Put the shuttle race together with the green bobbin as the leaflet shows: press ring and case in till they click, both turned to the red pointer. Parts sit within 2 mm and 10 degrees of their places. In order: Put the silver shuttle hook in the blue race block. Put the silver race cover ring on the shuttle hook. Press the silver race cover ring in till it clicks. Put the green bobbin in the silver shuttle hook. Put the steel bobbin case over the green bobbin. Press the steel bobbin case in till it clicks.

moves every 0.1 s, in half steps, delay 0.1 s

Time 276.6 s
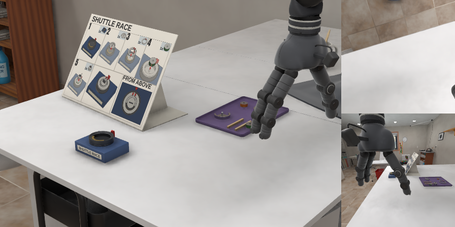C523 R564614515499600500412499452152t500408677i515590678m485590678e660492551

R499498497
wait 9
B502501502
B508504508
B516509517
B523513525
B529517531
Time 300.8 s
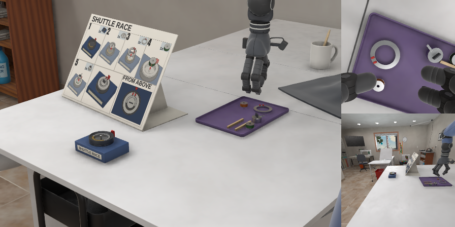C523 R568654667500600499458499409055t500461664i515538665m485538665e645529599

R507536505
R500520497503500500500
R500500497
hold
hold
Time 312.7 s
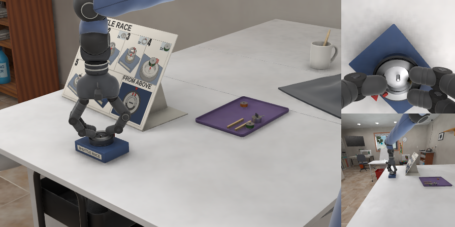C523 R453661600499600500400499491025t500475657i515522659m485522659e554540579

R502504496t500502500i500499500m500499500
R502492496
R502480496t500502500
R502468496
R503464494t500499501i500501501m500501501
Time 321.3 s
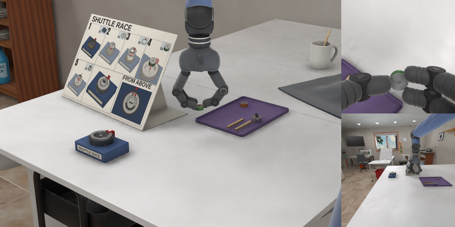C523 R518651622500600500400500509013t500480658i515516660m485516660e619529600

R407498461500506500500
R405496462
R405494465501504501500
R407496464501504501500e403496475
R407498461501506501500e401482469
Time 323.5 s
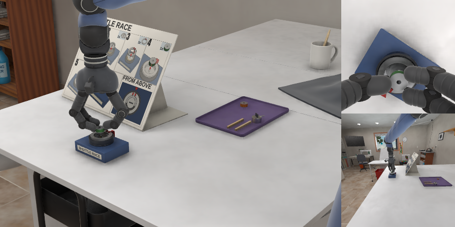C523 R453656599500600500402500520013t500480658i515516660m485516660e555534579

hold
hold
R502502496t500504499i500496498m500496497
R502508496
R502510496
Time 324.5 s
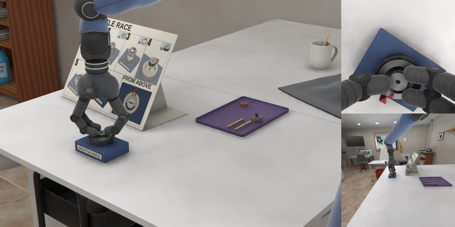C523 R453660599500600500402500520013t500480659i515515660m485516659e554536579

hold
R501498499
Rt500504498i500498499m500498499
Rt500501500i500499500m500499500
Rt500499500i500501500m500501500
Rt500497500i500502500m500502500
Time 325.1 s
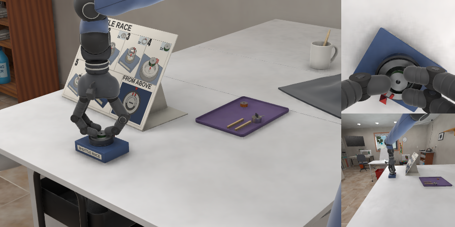C523 R453660599500600500402500520013t500480659i515516660m485516659e555536579

Rt500496500i500504500m500504500
Rt500498500i500504500
hold
Ri500502500
Rt500501500
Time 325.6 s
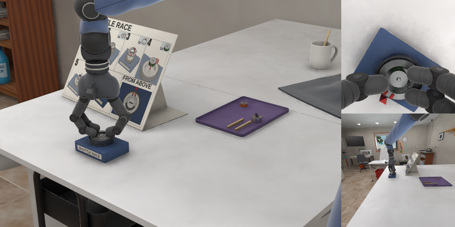C523 R453660599500600500402500520020t500477659i515520660m485520659e555536579

R500492497m500501501
R500488497
R502482496
R502478496
R500482497
hold
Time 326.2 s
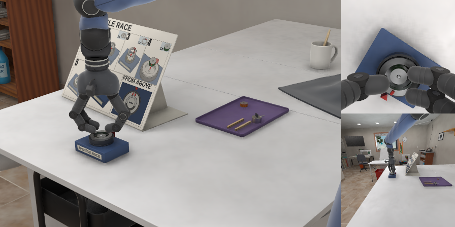C523 R453658599500600500402499520020t500478659i515521660m485520660e555535580

hold
hold
R504478496e493490495
R513462499500502500500t500496500i500504500m500504500e504478499
R541464509500508500500m500505500
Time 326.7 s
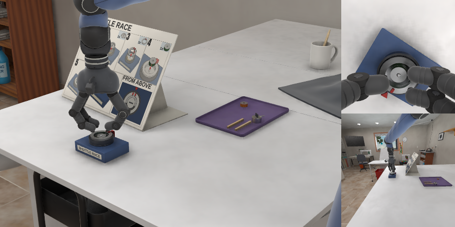C523 R453656599500600500402500520020t500478659i515521660m485520660e555533580

R576484517499514499500
R591486527500516500500
R598498526500518500500
R598498526499518499500e585504536
R595496529499518499500e582498530
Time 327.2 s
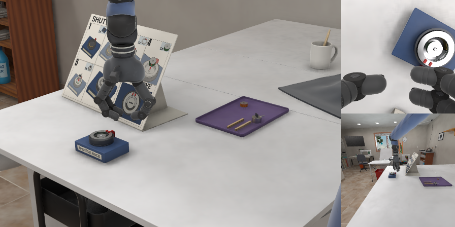C523 R473651605499600501405499532028t500474659i515524660m485525660e575530590

R595496529499518499500
R598498529499518499500
R595494532500518500500
R596496533500518500500e584502517
R596496533499518499500e577502513
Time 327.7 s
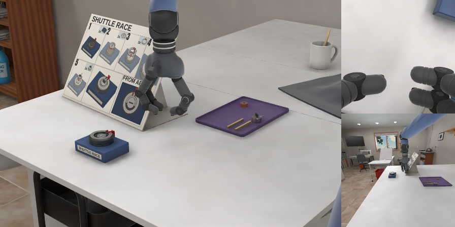C523 R499651614500600500412499548028t500474659i515524660m485525660e601530598

R593496536499518499500e577504510
R595498538500518500500e578506507
R595496540501518499500
R593498542501518499500
R590498544499518499500
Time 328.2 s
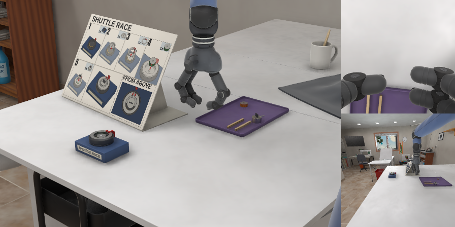C523 R525651625500600500422499562028t500474659i515524660m485525660e625529600

R589496546499518499500
R587496547500518500500e565504497
R589498549500518500500e560502494
R586500549501518499500e557506494
R575516540501516499500e544518495
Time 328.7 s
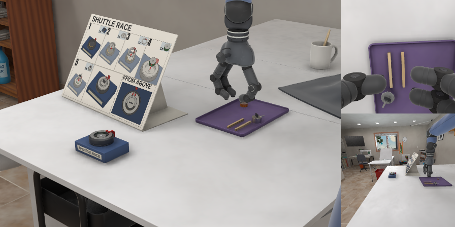C523 R549651639499600500433500575028t500474659i515524660m485525660e645530600

R557528532500512500500e524514497
R535540517501508499500
R514532506501504499500
R503516497
hold
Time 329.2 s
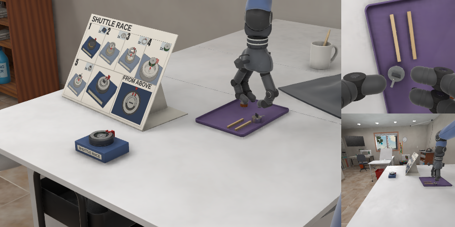C523 R563659647500600500441500581028t500474659i515524660m485525660e652534599

hold
hold
R506512500
R510526502500502500500
R508530500
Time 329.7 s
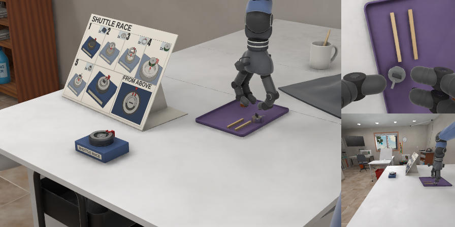C523 R564661647500600500441500581028t500474659i515524660m485525660e652535599

R506524497501502501500
R504522496
R502518496
R500510497
R500502497
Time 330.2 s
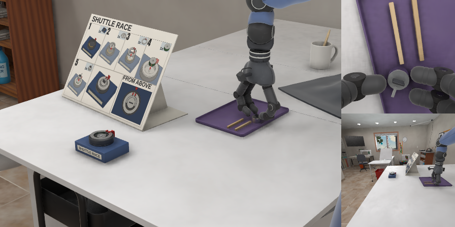C523 R565669647500600500443500582028t500474659i515524660m485525660e652538599

hold
Rt500507500i500495500m500495500
hold
Ri500495500m500495500
Rt500503499i500494499m500495499
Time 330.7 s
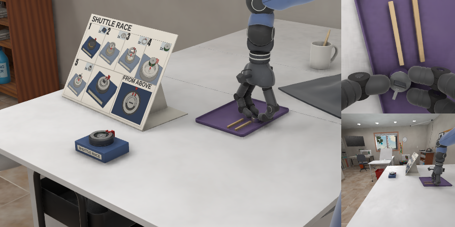C523 R565670647500600500442500582019t500479659i515521661m485521660e652539599

Rt500498499i500499499m500499499
Rt500500498i500498499m500498499
Rt500503497i500497498m500497498
Rt500504498
Rt500505498i500496498m500496498
hold
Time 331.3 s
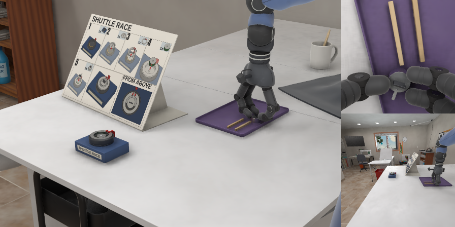C523 R565670647500600500442500582018t500479658i515519660m485520660e652539599

R500494497
R500490497
R500482497
R500478497
R500478497
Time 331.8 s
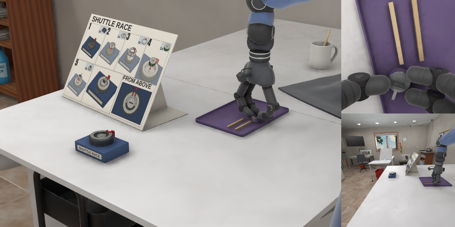C523 R565668647500600500442500582018t500479658i515519660m485520660e653538599

R500484497
hold
hold
hold
R500476494e494488500
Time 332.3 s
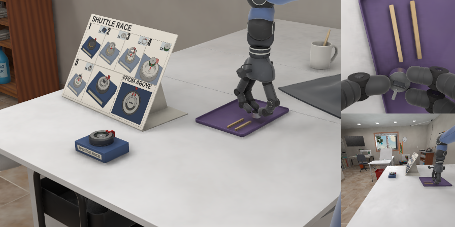C523 R565666647500600500442500582018t500479658i515519660m485520660e653537599

R496452493
R481430485500498500500
R461426473499494499500
R435442459499492499500
R417468449499490499500e435486509
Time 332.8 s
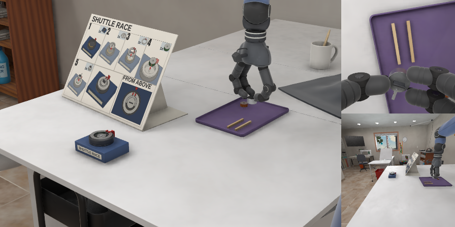C523 R559651644499600500440499580018t500479658i515519660m485520660e653532598

R406488445500488500500e426492508
R405494444500486500500e422496507
R407496444500486500500
R406494445500488500500
R404496447500488500500
